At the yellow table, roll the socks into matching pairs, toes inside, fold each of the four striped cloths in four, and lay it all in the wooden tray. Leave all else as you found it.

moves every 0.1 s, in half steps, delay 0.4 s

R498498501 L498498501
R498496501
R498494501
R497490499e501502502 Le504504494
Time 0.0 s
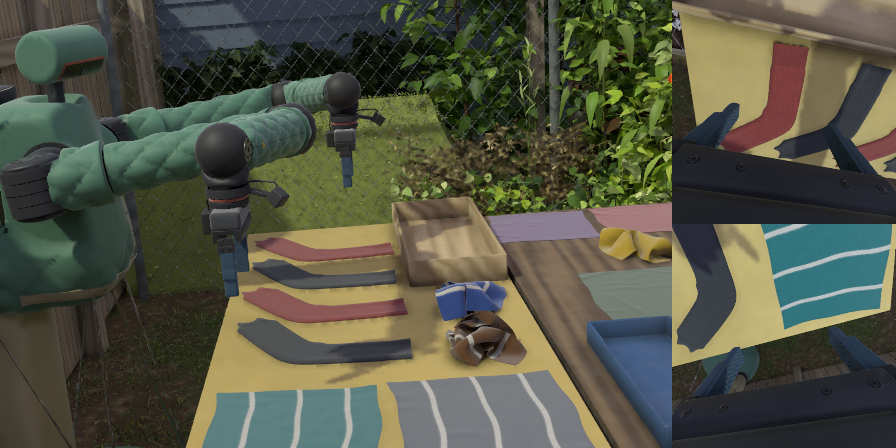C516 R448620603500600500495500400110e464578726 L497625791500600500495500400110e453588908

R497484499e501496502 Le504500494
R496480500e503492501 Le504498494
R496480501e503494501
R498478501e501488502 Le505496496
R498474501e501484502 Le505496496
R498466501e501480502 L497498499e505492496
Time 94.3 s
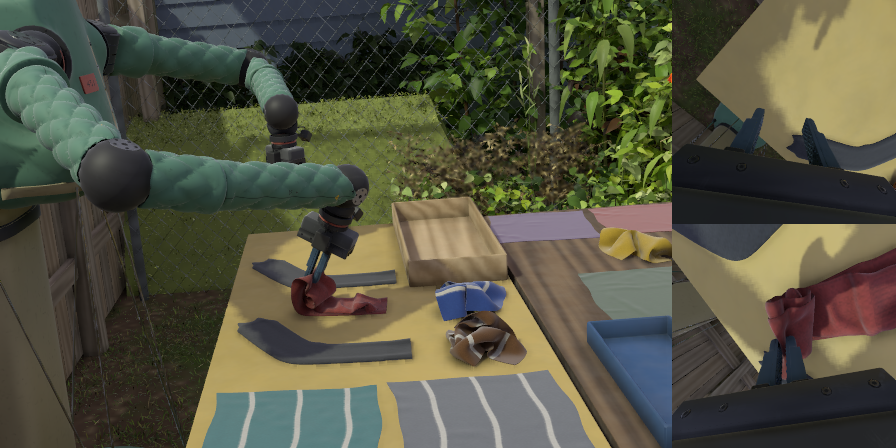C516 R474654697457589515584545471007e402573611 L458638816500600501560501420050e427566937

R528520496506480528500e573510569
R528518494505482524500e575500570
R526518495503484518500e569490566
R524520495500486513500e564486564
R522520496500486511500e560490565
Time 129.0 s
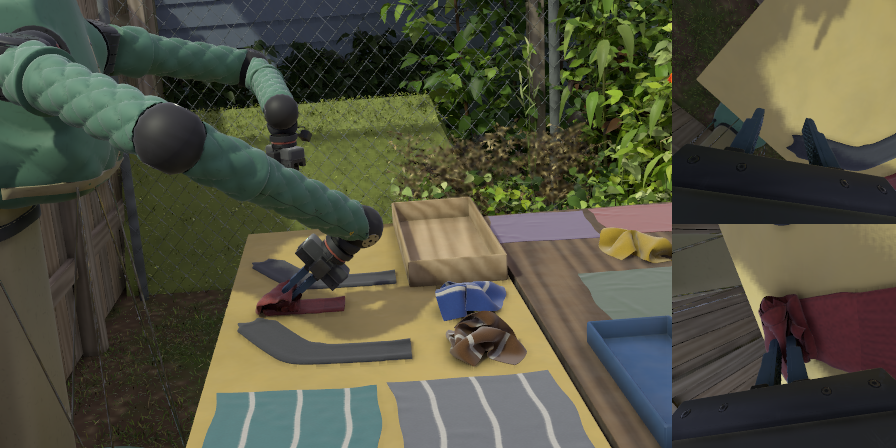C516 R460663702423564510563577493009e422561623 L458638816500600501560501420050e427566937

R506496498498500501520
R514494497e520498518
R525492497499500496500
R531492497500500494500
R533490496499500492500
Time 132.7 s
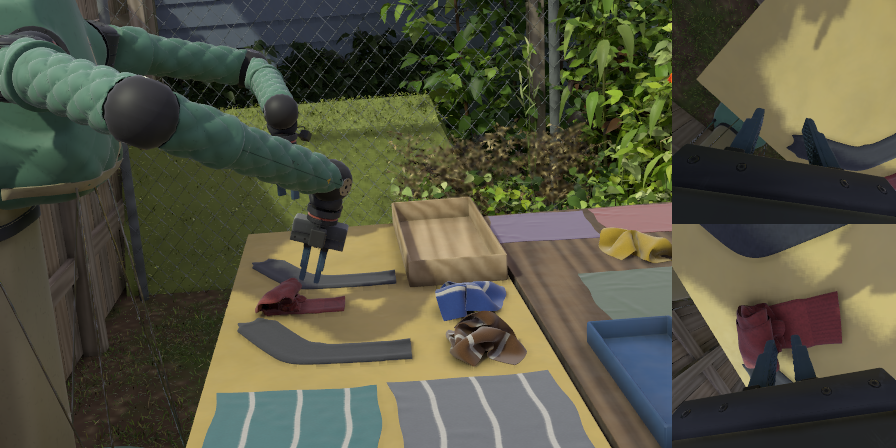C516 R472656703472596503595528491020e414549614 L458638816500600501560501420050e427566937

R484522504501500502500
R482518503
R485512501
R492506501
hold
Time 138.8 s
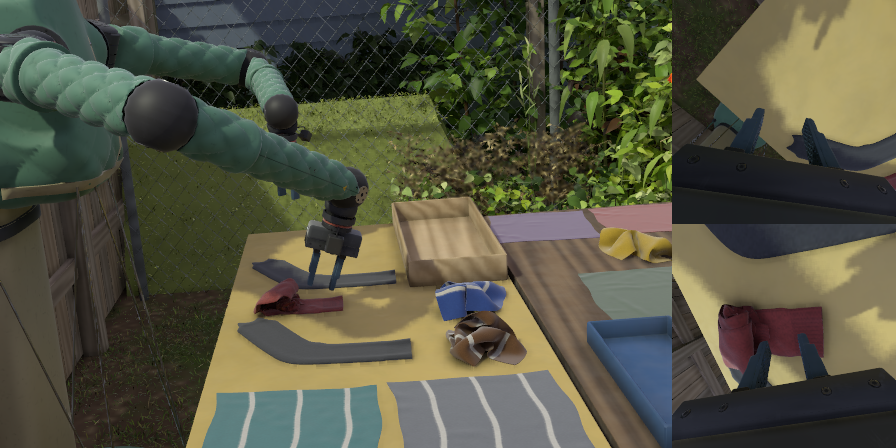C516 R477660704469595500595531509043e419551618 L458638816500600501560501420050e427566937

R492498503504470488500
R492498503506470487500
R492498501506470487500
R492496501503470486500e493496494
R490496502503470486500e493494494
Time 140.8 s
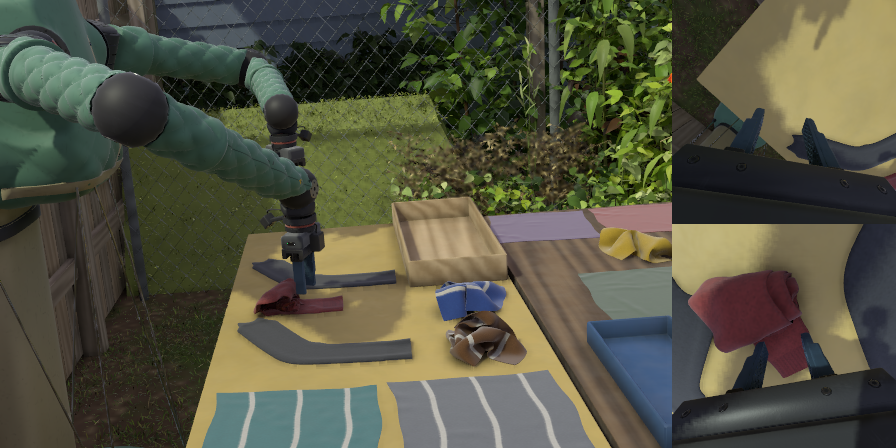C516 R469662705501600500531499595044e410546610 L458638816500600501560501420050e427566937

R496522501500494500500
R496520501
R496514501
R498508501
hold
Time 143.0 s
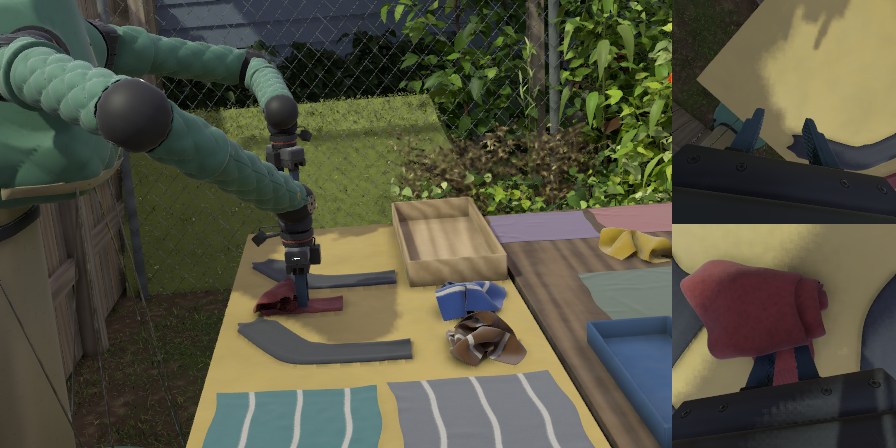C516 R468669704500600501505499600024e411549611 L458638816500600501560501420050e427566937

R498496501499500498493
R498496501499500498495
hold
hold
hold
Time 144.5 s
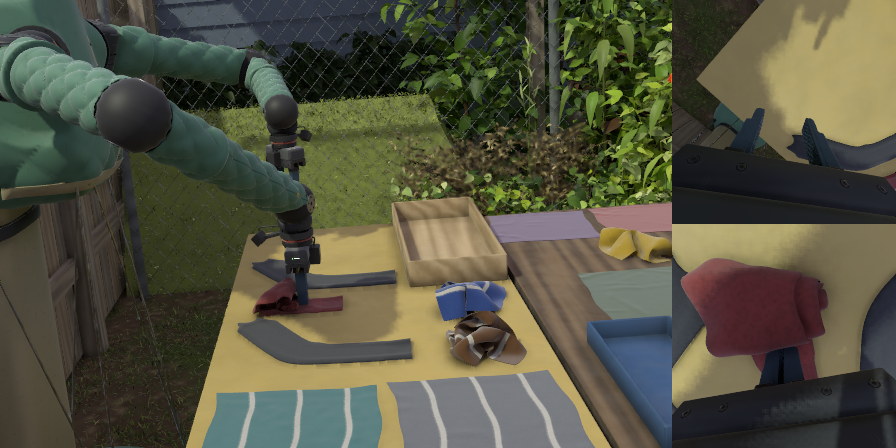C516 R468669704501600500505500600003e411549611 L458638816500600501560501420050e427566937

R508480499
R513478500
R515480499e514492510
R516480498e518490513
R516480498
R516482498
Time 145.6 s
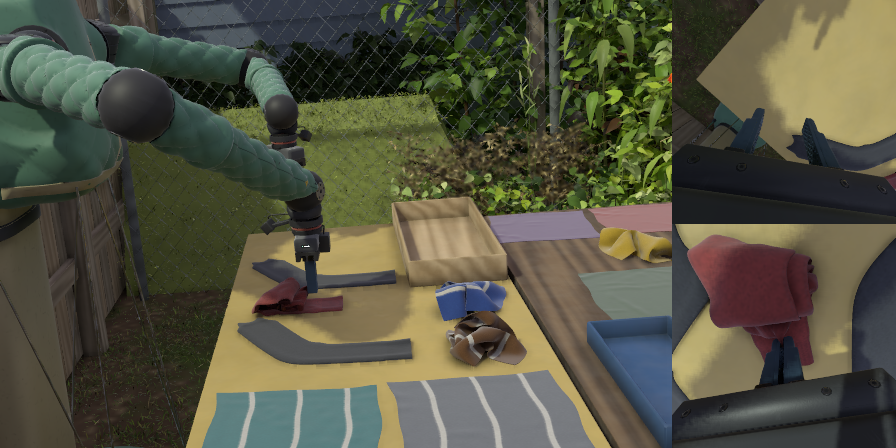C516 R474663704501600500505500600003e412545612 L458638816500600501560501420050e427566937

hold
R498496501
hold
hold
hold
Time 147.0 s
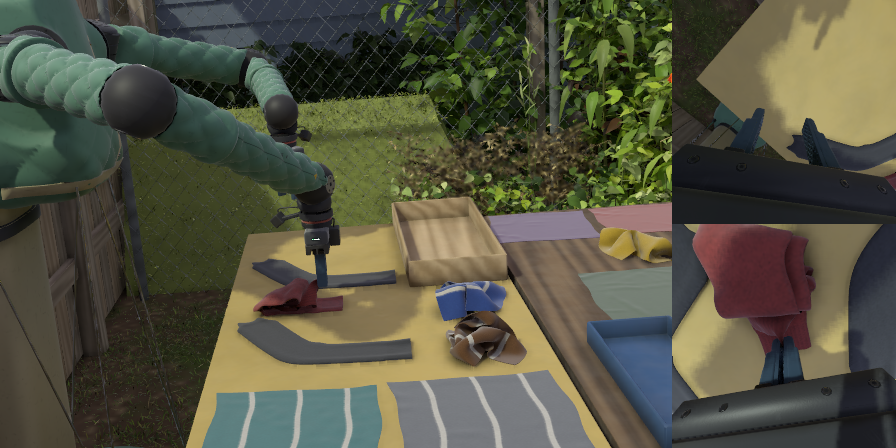C516 R479659703501600500505500600003e413544612 L458638816500600501560501420050e427566937

R521500499
R519504499
R519506499e525504521
R517508500
R511506500
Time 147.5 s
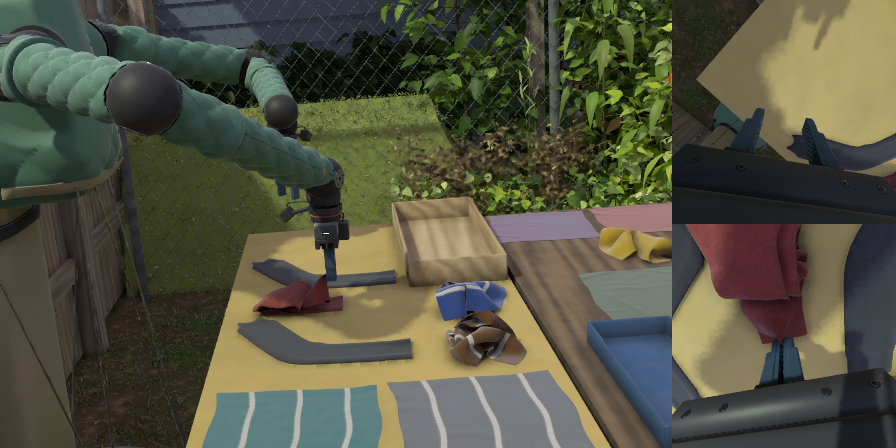C516 R484657704501600500505500600003e415543614 L458638816500600501560501420050e427566937

R504502500
hold
hold
hold
hold
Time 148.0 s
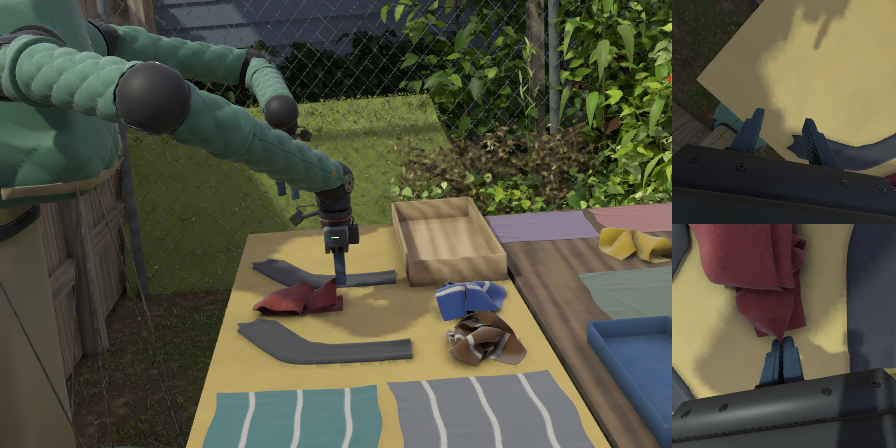C516 R489659703501600500505500600003e418544616 L458638816500600501560501420050e427566937

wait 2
R501502502
R503506503
R506512504
R508514504
R508518504
R506518504
R504520505
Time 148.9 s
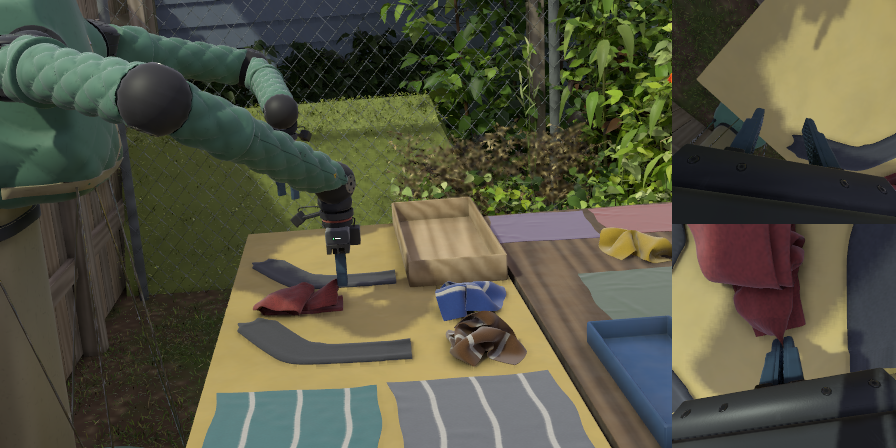C516 R489660704501600500505500600003e418544617 L458638816500600501560501420050e427566937

R501516504
R501514504
R501508502
R498504501
hold
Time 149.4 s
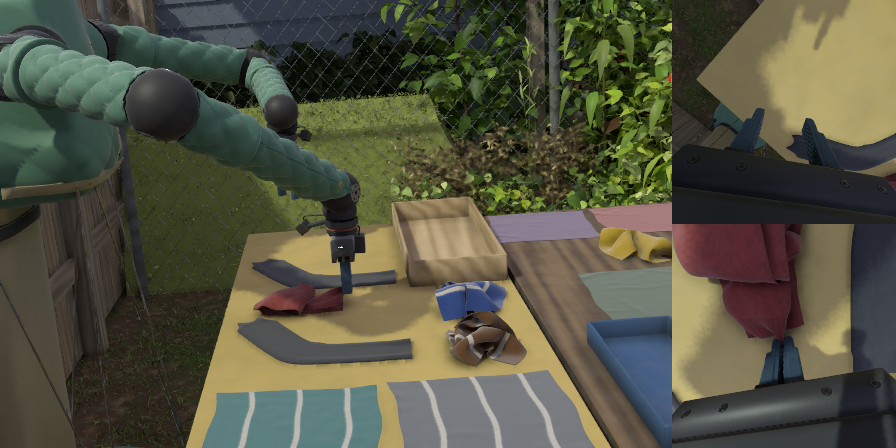C516 R491665705501600500505500600003e421547619 L458638816500600501560501420050e427566937

hold
hold
R498484501500504500531
R498468501500510500500
R493452498500520500500e499480496
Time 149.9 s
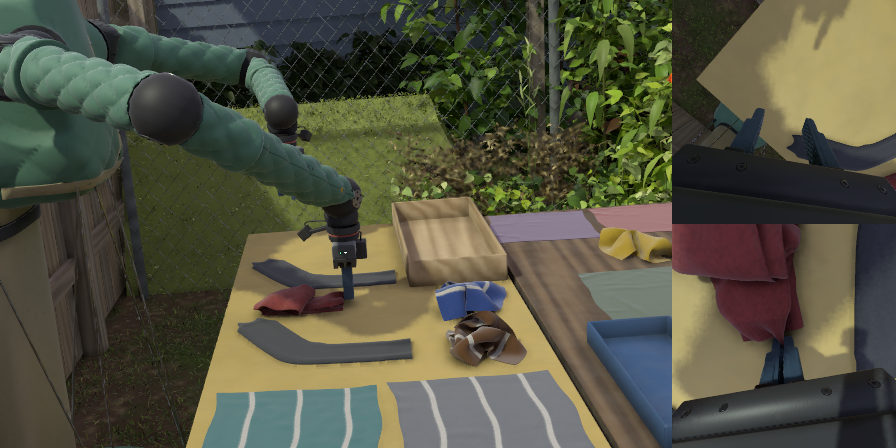C516 R492668705501600500505500600003e421549620 L458638816500600501560501420050e427566937

R487448499500528500500
R485454499502532499500
R482464498502534499500
R482470496502536499500
R482472496504536499500
R478476498504536499500
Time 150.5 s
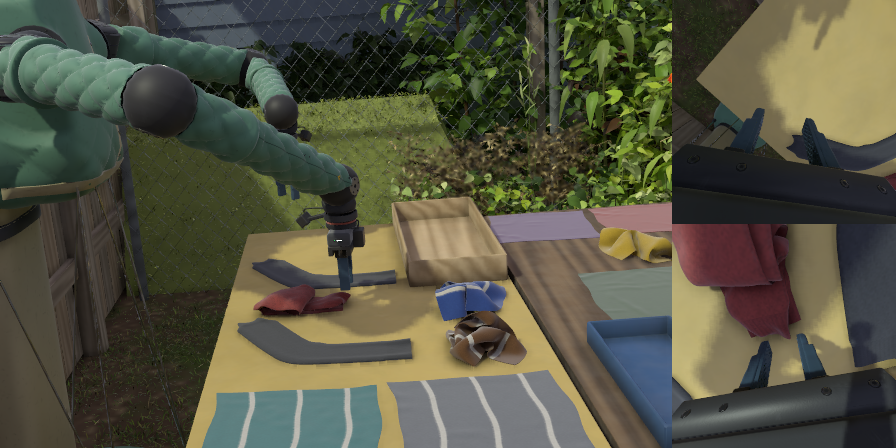C516 R491660705501600500518499598034e419545618 L458638816500600501560501420050e427566937

R476476498503536497500e488498492
R476478498503534497500e488496492
R475480496504534499500e488496492
R474484499504534499500e489506493
R474486499502536499500e485506488
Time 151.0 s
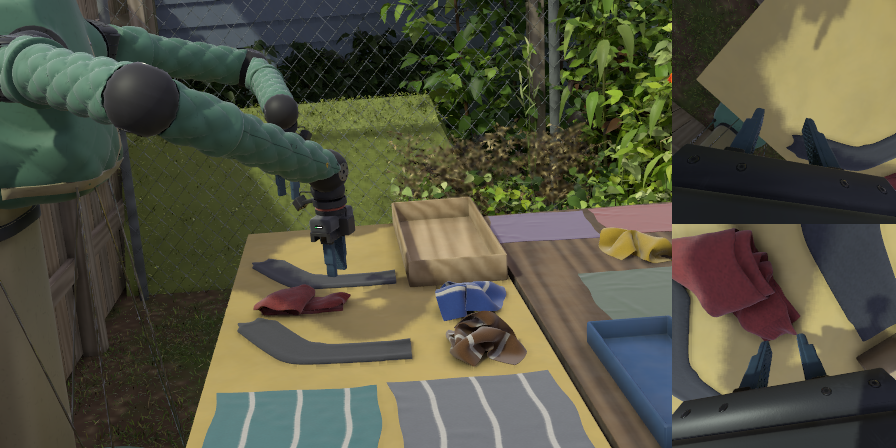C516 R486653704503600503549497587034e413543613 L458638816500600501560501420050e427566937

R474486499502536499500e488504492
R472490500503536497500
R473492502503534497500
R473494502503534497500
R474496503501534497500
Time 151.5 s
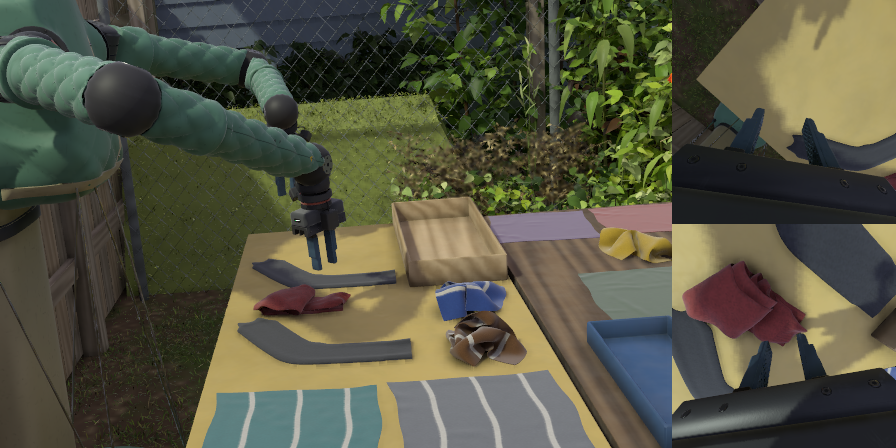C516 R480649703506600504574493567034e407542608 L458638816500600501560501420050e427566937

R473498502500536496500
R474496503500534494500
R471498502500534494500
R470498505502534493500e495506498
R470500505502536493500
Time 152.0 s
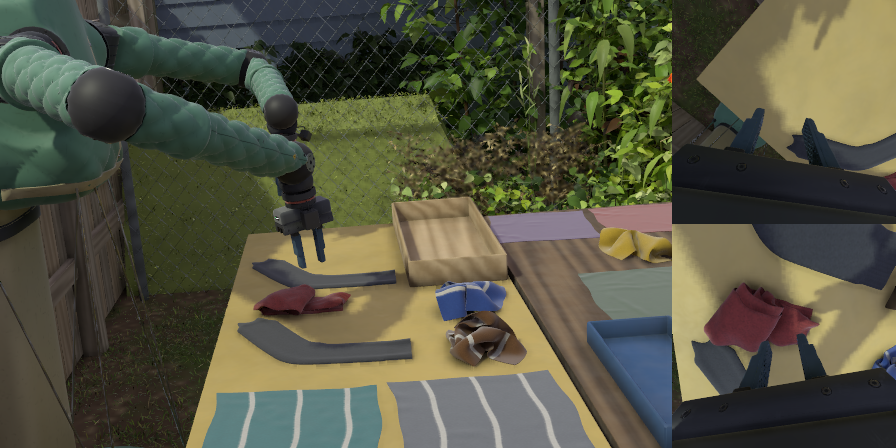C516 R474647703509599504591490540034e402544605 L458638816500600501560501420050e427566937

R472498504500534494500
R469500503500534494500
R469500503500534494500
R468502505500534494500
R470502505500534494500
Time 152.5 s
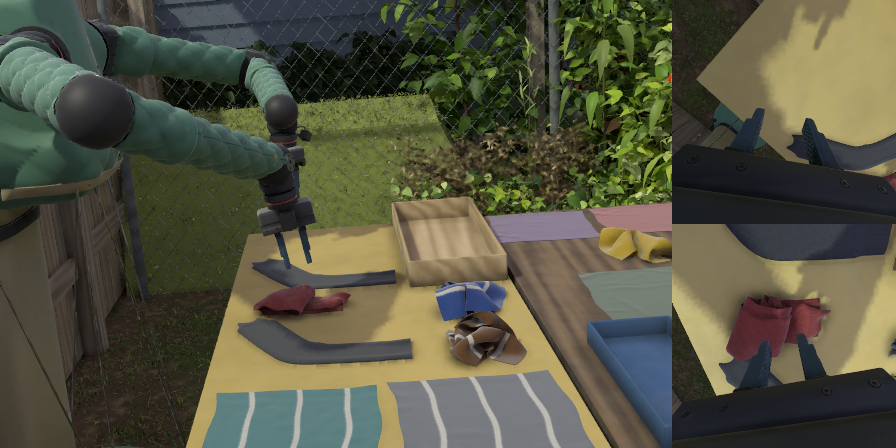C516 R467647703516599501598484510034e398546602 L458638816500600501560501420050e427566937

R468504505500534494500
R475502503500528494500
R482500504500518496500
R488500502499510498500
hold
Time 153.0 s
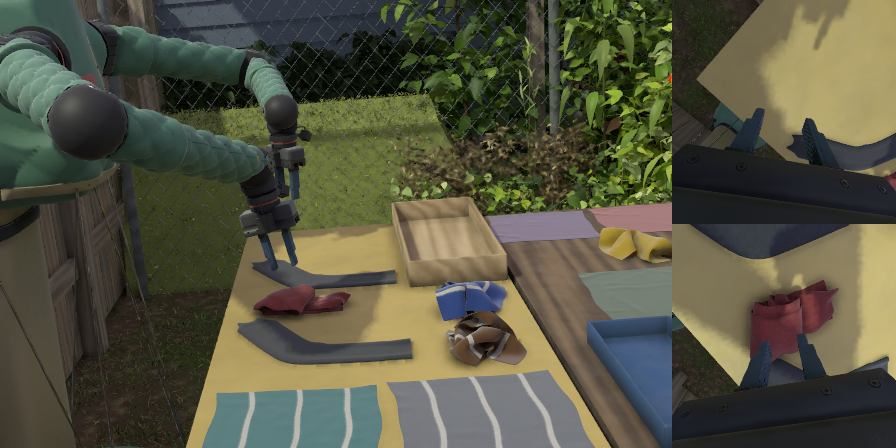C516 R459648704521598495595478479034e395550601 L458638816500600501560501420050e427566937

hold
hold
R508500499501500502530e513496506
R516504498501500504500e518494508
R526510497503500508500
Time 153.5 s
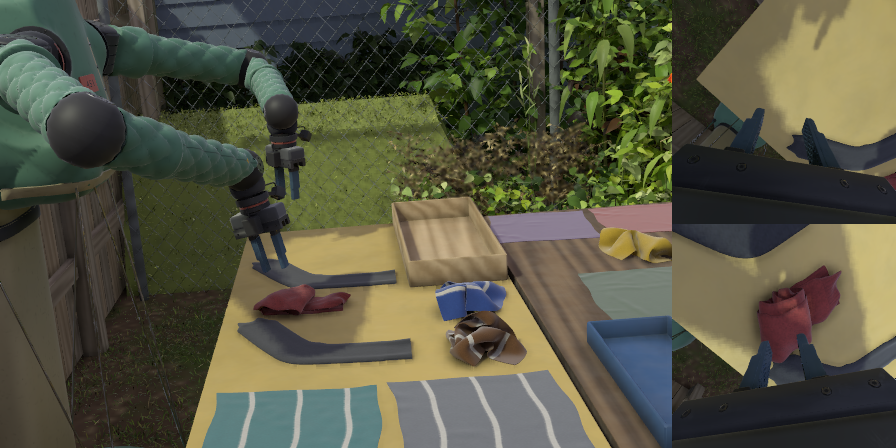C516 R455649704523597491590475465034e394552601 L458638816500600501560501420050e427566937

R528516496503500509500
R528518496503500509500
R522520496505500509500
R514520497505500507500
R508522497502500506500
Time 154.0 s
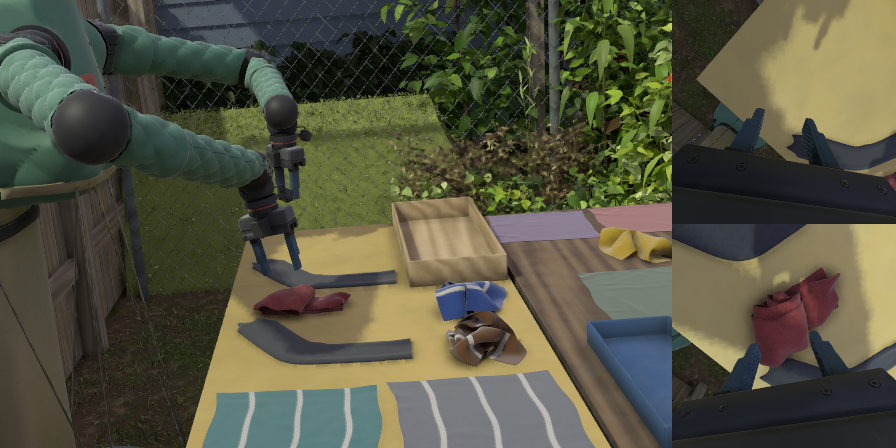C516 R458651704520598493591479465064e396551602 L458638816500600501560501420050e427566937

R502526499501500504500
R500530500501500504500
R498532501
R500532500e520512514
R498526501
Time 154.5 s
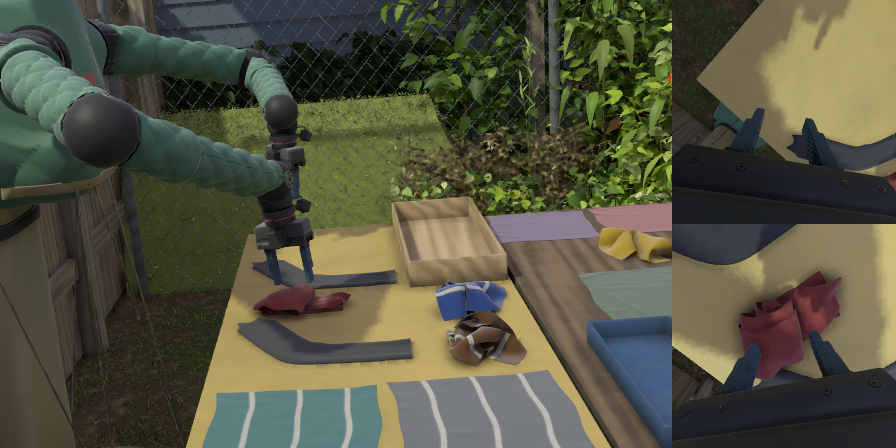C516 R464657703512599496592487464064e399553604 L458638816500600501560501420050e427566937

R498516501500500500500
R498508501
R498502501
hold
hold
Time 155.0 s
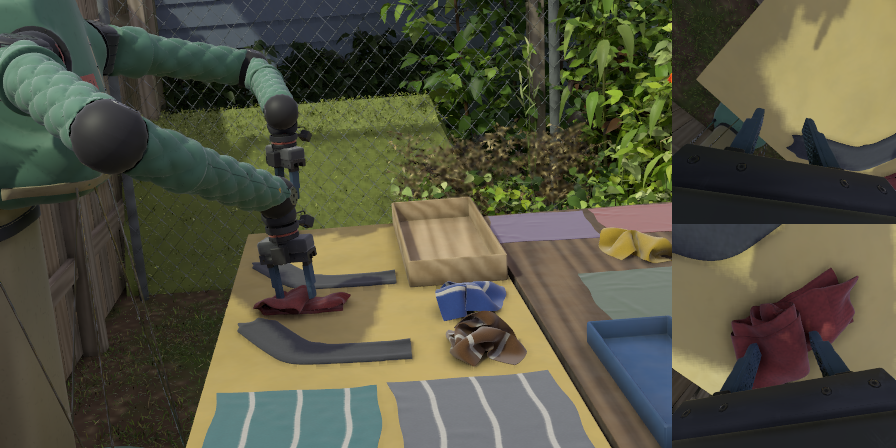C516 R464665702511599497593489464064e401556606 L458638816500600501560501420050e427566937

R498498501500500500460
R498498501500500500460
R498498501500500500460
R498500501500500500460
R498498501500500500490
R498498501500500500491
R498498501499500498491
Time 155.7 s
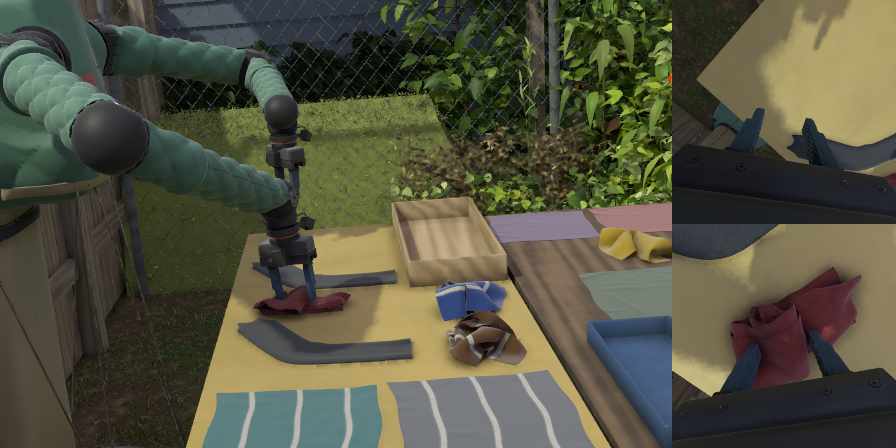C516 R464666702510599497593489464064e401556606 L458638816500600501560501420050e427566937

R499498503499500498490
R499498503500500500494
R498498501500500500492
R498498501500500500492
R498498501500500500494
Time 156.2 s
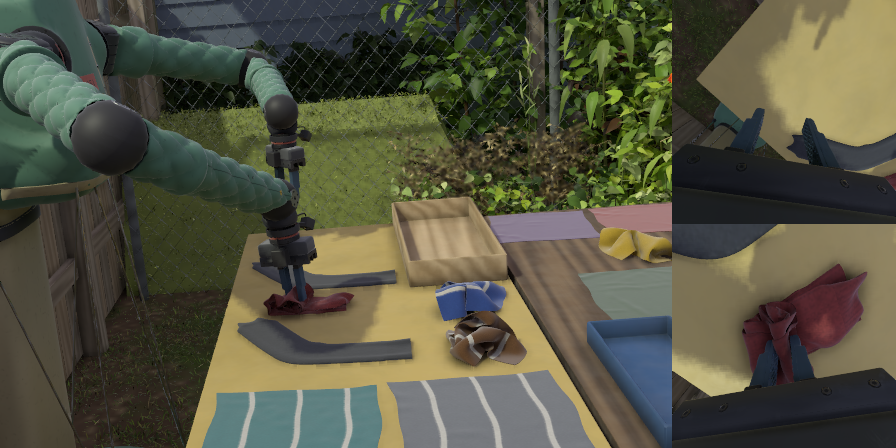C516 R464666702510599497593489464013e401556606 L458638816500600501560501420050e427566937

R498498501500500500494
R498498501500500500494
hold
hold
hold
R496492501501498504500
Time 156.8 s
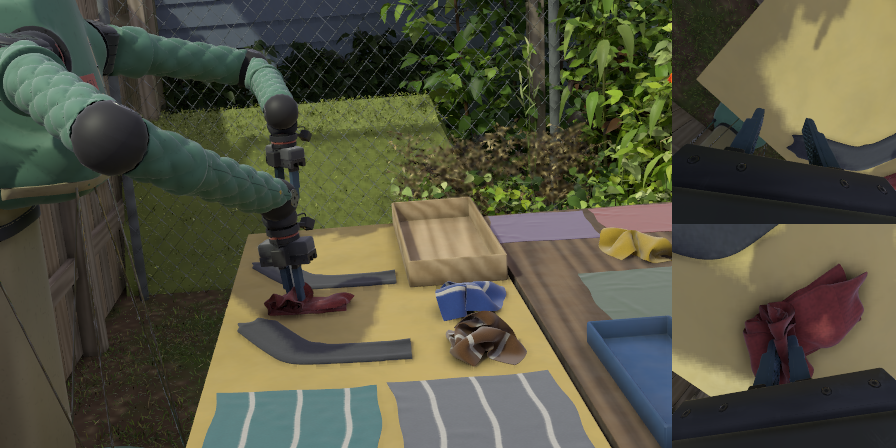C516 R464666702510599497593490464012e401557606 L458638816500600501560501420050e427566937

R494486502503496509500
R494482502506496515500
R492478503507496519500
R491474503508496521500
R492474503508496521500
R492480503506496517500
R492486503504496511500
R496492501502498506500
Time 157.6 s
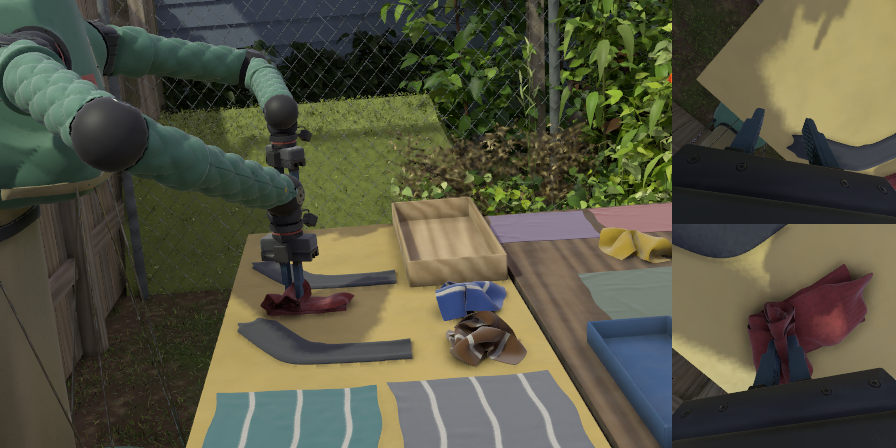C516 R464664703502600500594498466012e402555606 L458638816500600501560501420050e427566937

hold
hold
hold
hold
R492494503501498508500
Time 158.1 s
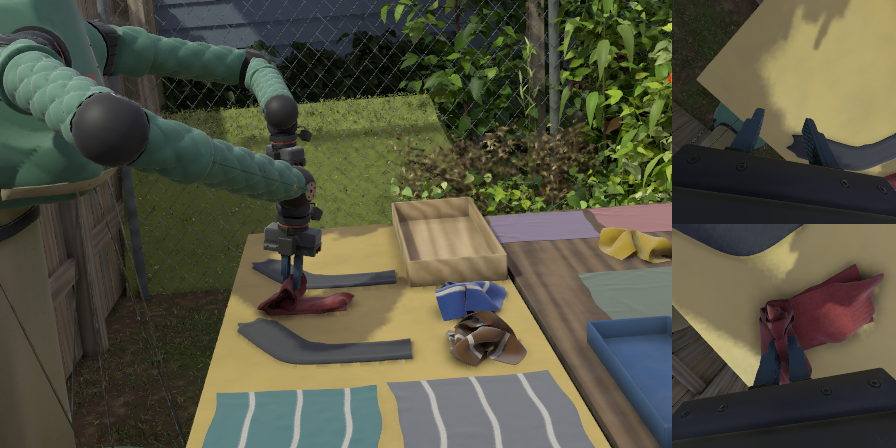C516 R462660703488599505594513469012e402553606 L458638816500600501560501420050e427566937

R488492502504498516500
R486492503506496523500
R484492504509496529500e525504516
R485492506509496531500e528506519
R489494504509496531500e529512521
R491496503509496531500e530516523
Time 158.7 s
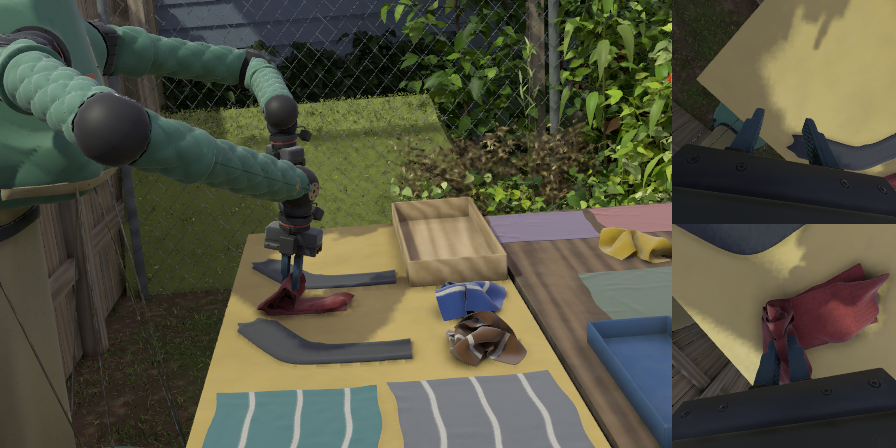C516 R461659703483598506594518470012e403553606 L458638816500600501560501420050e427566937

R494498502509496531500e533518526
R498500501509496531500
R502504499509496531500
R504506500507496531500
R504510500507494531500
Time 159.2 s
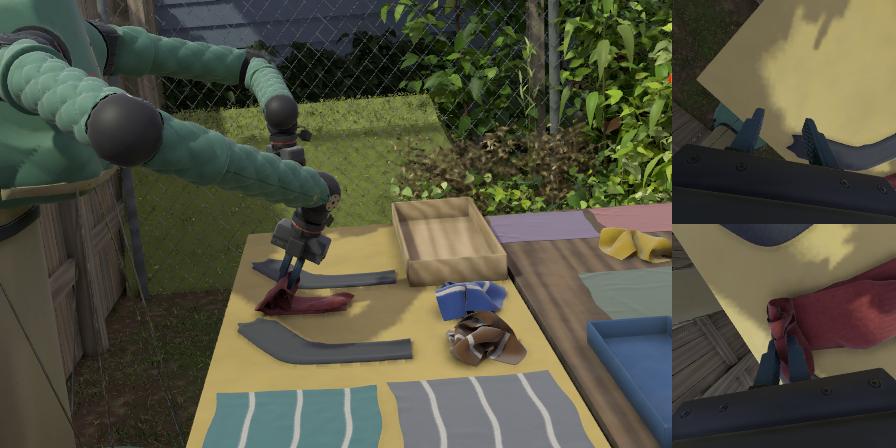C516 R459658704459591512587542475012e408555610 L458638816500600501560501420050e427566937

R507512502507494530500
R511512500506494528500e548530548
R511510500506494523500
R509506501504496516500
hold
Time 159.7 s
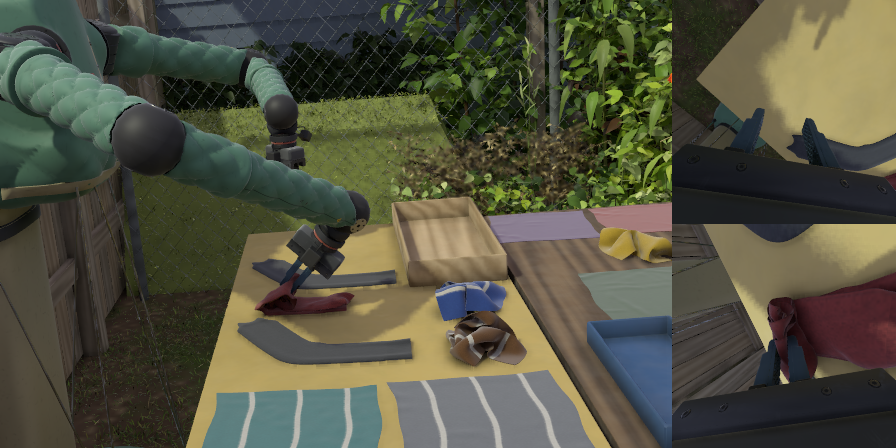C516 R459660704433572516571569484011e415561617 L458638816500600501560501420050e427566937

R500500500
R497498499
hold
R500496500500500500519
R504492499
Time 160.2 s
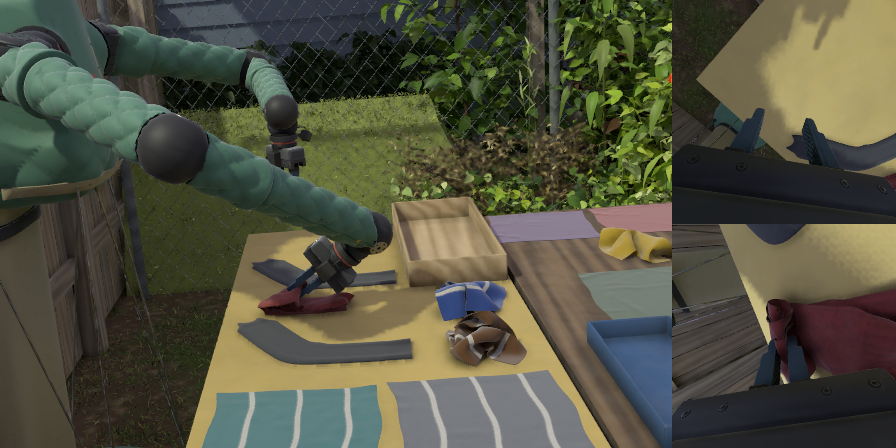C516 R462663704421559516558581489011e422566624 L458638816500600501560501420050e427566937

R510484498499500498500
R521478494499500496500
R531476493499500492500
R530476493498500488500
R522474496497500486500
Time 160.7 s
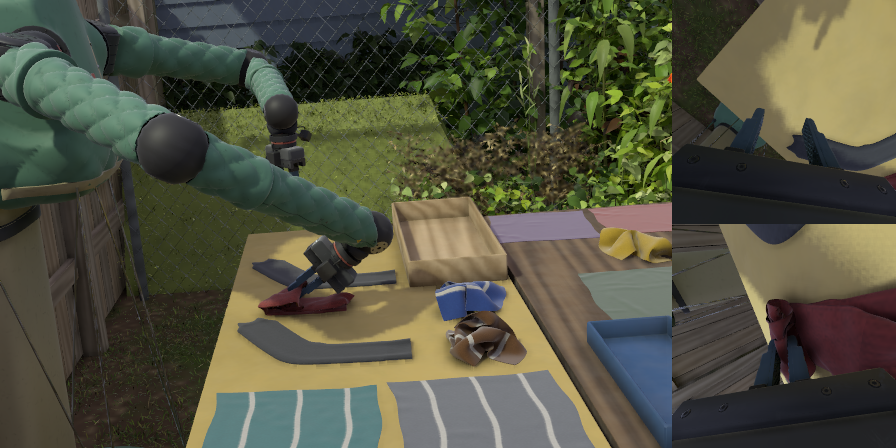C516 R463663704421559516558581489020e422566624 L458638816500600501560501420050e427566937

R510472498494500479500e497474491
R502468499493500470500e489462481
R496466501494500466500
R496464501493500464500
R496470501493500464500
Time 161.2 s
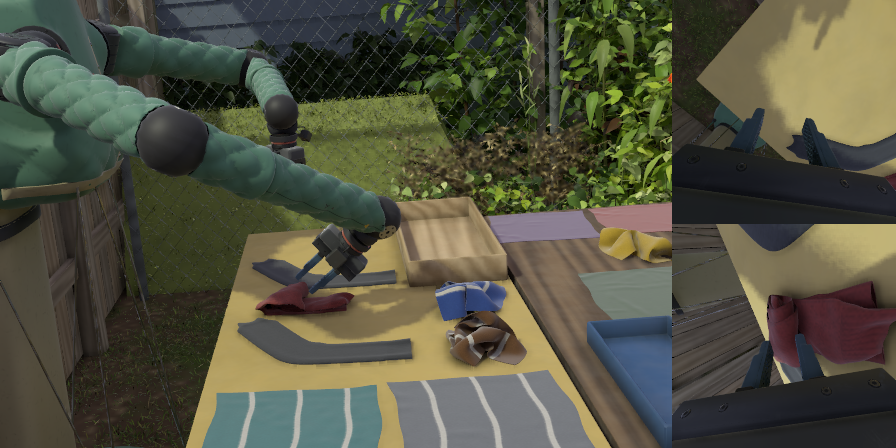C516 R470657702426565515564576488030e422562623 L458638816500600501560501420050e427566937

R498474501491500465500
R496482500492502467500
R494488502492504467500
R492494501492506467500
R486496503490508467500e482488487
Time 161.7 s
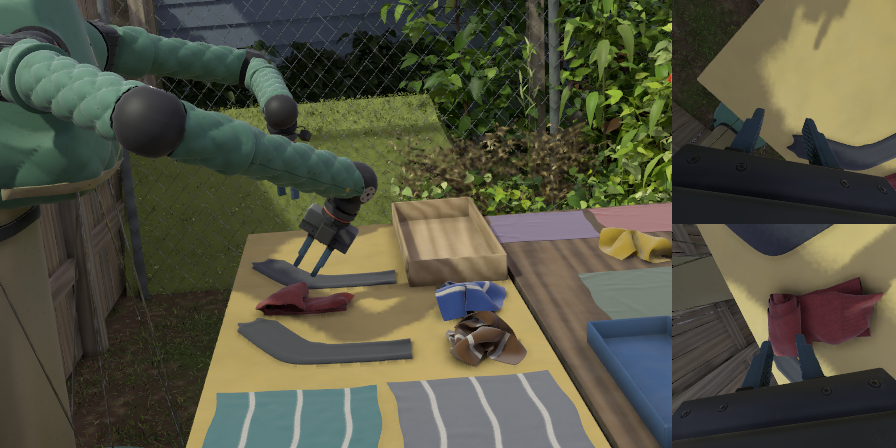C516 R470649702448585511583553484030e415552615 L458638816500600501560501420050e427566937

R480498503490510467500
R476498505490510467500
R472502504490510467500
R469502507490510467500
R466502506490510467500
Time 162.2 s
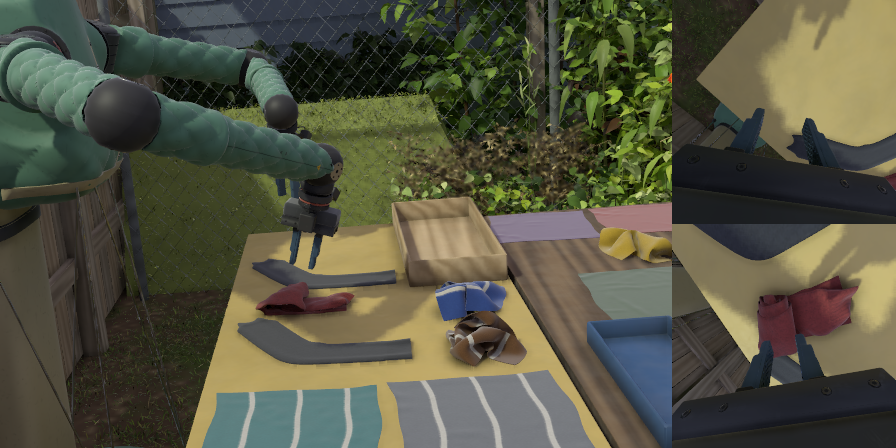C516 R468647702476597505594524477030e406548608 L458638816500600501560501420050e427566937

R464504507491508469500
R470504505493506475500
R478502504496506482500
R489498504497504491500e508500504
R494498502
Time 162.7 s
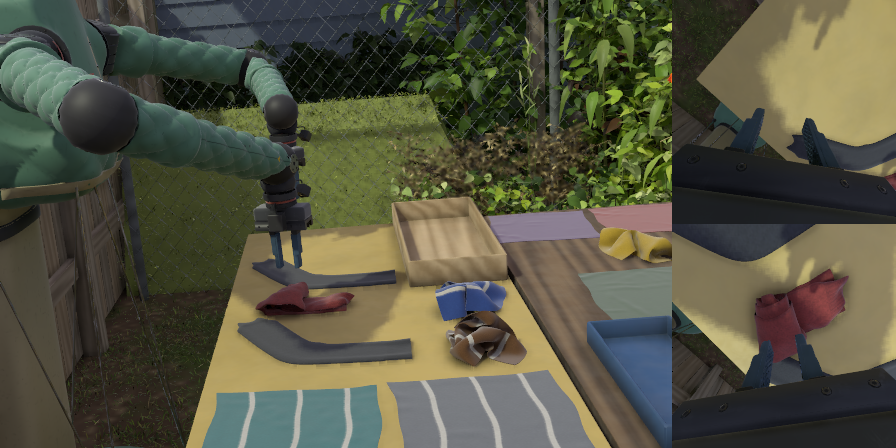C516 R462648703503600498595496469030e398548603 L458638816500600501560501420050e427566937

hold
hold
R492504501499500498516
R485512499499500496500
R480522499498500494500
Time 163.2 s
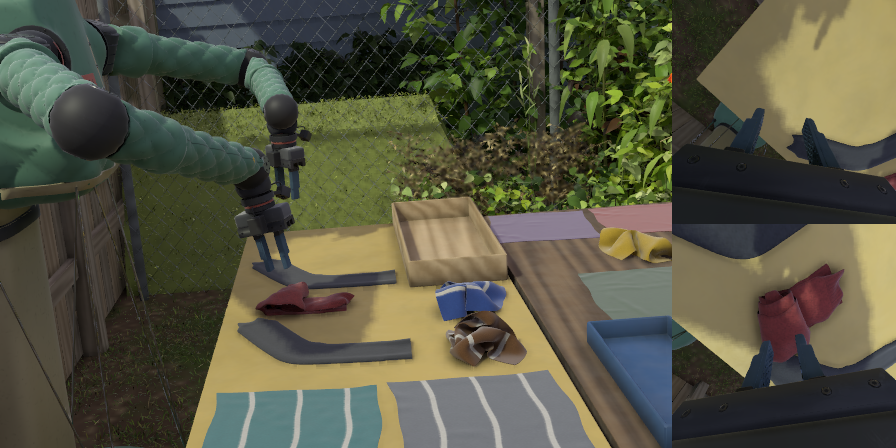C516 R457649704520598493591479464030e396549602 L458638816500600501560501420050e427566937

R480526499497500492500
R482532498497500492500
R486532497497500491500
R489532498497500492500
R491532499497500492500
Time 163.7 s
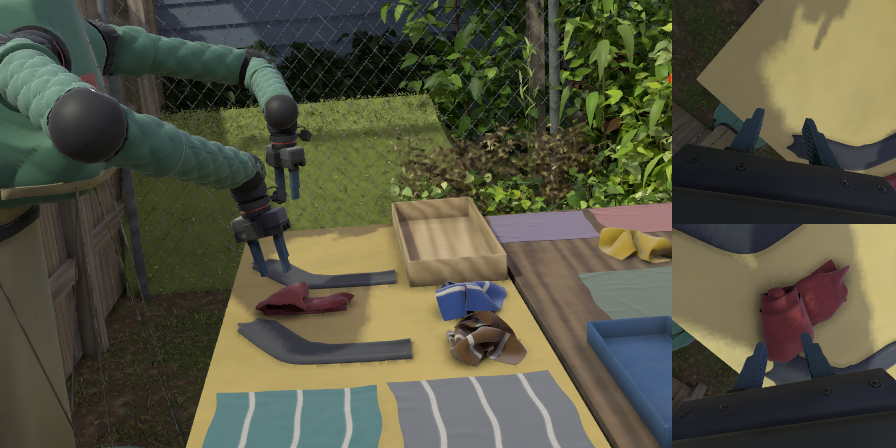C516 R455652703522597492590477464046e395551601 L458638816500600501560501420050e427566937

R497534499
R502532499
R503526501e519508510
R503516501
R502506499
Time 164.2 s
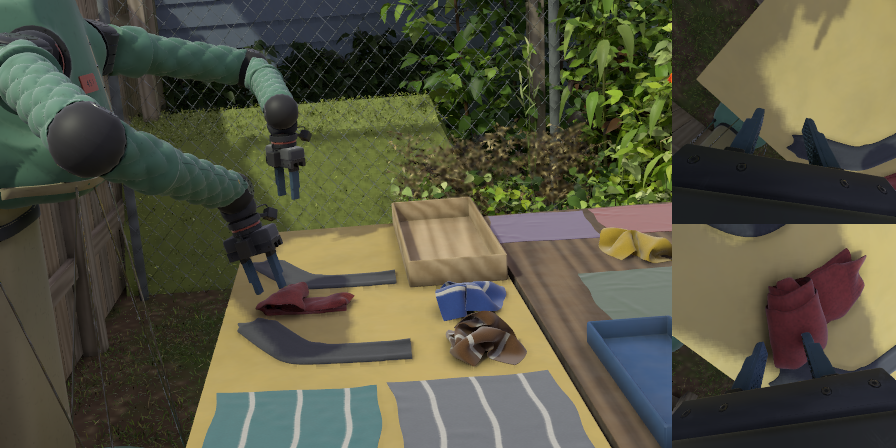C516 R451661703529595489589469465046e394556602 L458638816500600501560501420050e427566937

hold
hold
hold
hold
R501500502
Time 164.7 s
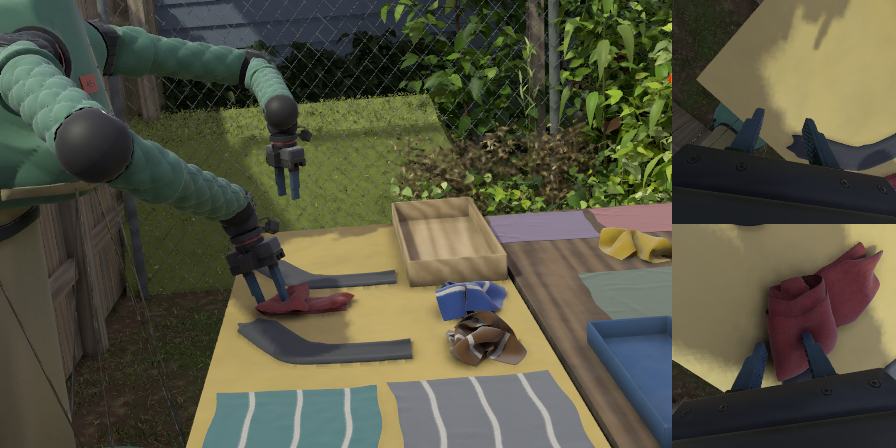C516 R453667702529595489588469465046e396559603 L458638816500600501560501420050e427566937

R501502502
R498502501
R498502501
hold
hold
hold
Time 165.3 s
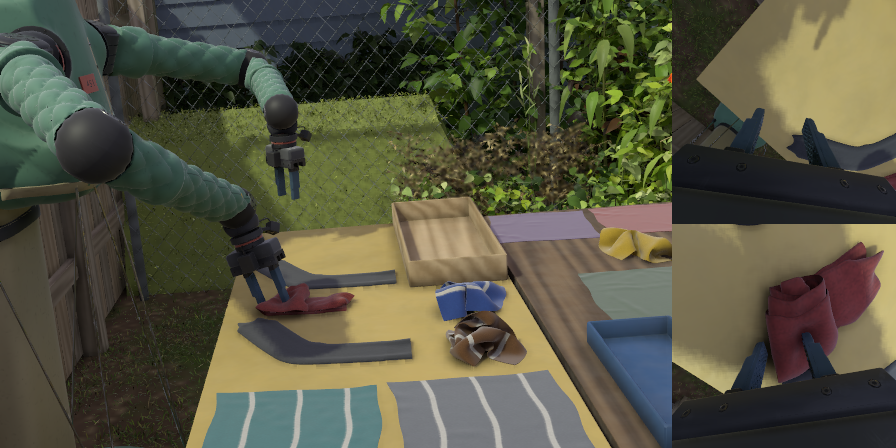C516 R453668702529595489588469465046e396559603 L458638816500600501560501420050e427566937

R500500500498500494460
R504500499493498486460
R504502499491498482460
hold
R498500501
hold
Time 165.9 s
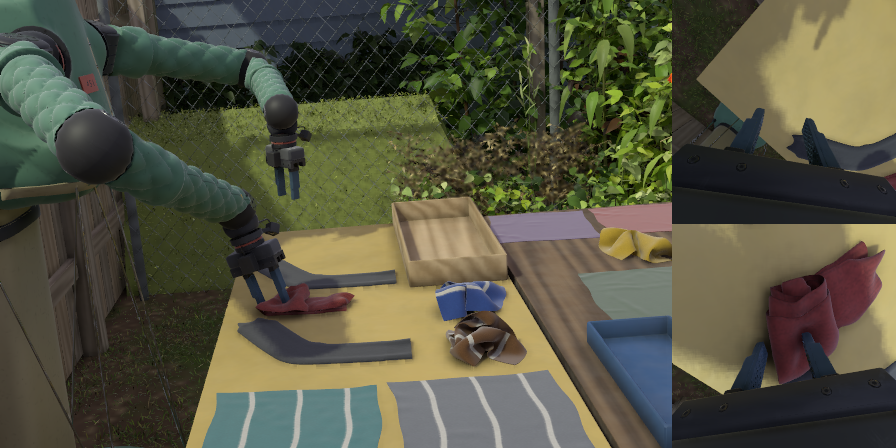C516 R453668702531595489588467466041e396559603 L458638816500600501560501420050e427566937

hold
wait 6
R501494502503500508500
R501486502506498515500
R502476499509498524500
R504470499511498530500
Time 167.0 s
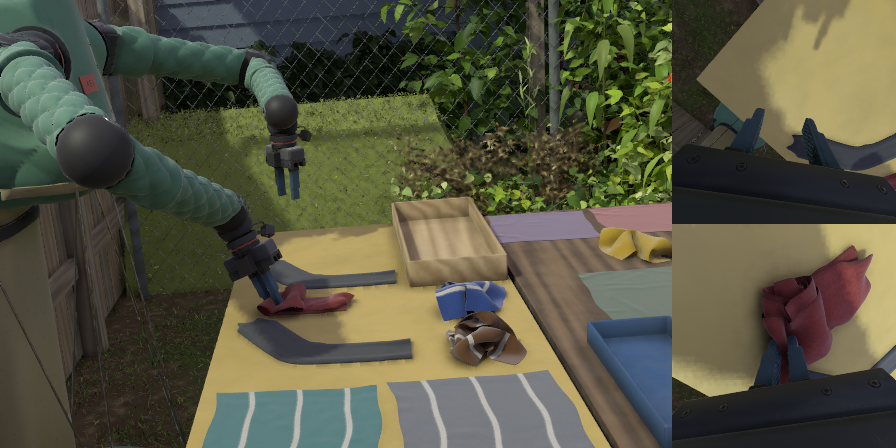C516 R453668702538591486585459468011e396561603 L458638816500600501560501420050e427566937

R506468500513496534500
R507470502513496534500
R508472504513496534500e525472510
R507478502510494533500
R511478500510492533500
